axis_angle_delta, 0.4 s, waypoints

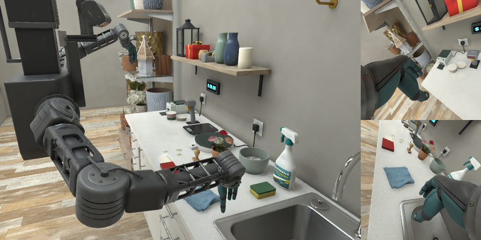R 535 -390 1021, 0 0 -100, 63 77 0, 56, tips 15 11 125, 21 82 125, 4 82 125, -12 83 121. L 442 668 1402, 6 8 -100, -50 -86 -10, 52, tips 15 -13 124, 21 -81 125, 4 -81 126, -13 -81 121. Base. Camera 134 -1006 1571, 34 88 -33, 93 -36 0

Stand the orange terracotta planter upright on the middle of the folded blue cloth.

right position: 0.0 0.0 0.0; rotation: -0.46 0.43 -0.77 0.1; gripper: 5.6; index: 0.0 0.0 0.0; middle: 0.0 0.1 0.0; ring: 0.0 0.0 0.0
left position: -0.3 1.1 1.0; rotation: -0.01 0.05 1.00 1.2; gripper: 5.2; thumb: 0.0 0.0 0.0; index: 0.0 -0.1 0.0; middle: 0.0 0.0 0.0; ring: 0.0 0.1 0.0
base: 0.0 0.0 0.0
